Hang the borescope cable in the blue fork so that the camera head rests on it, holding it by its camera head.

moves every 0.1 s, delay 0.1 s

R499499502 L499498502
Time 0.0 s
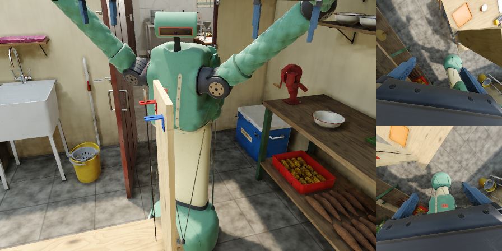C527 R426532502500600500408500539110e352504602 L556530415500600500408500539110e619516518

L496499503500498500500
L491500504499496500492
L484502506498492499500
L475505509498487498493
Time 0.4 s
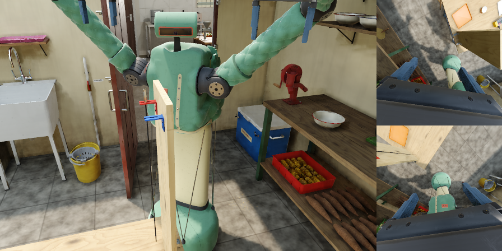C527 R426532502500600500408500539110e352504602 L554531415500600499406500535102e619515518

L469507510498484498500
L467507510497482499494e483489497
L467507510497482499500e485493494
L469508509497483499494e488500487
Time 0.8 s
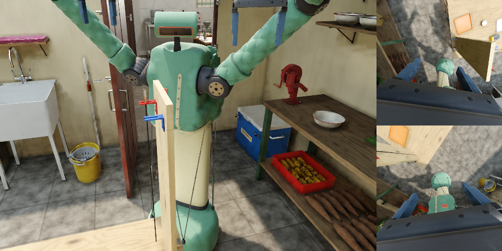C527 R426532503500600500408500539110e352504602 L541534419503600496401504511089e614510520

L468508509497482499500e487501485
L468508510498482499493e487502483
L468507510498482499500e484499484
L468507511497483499494e485501482
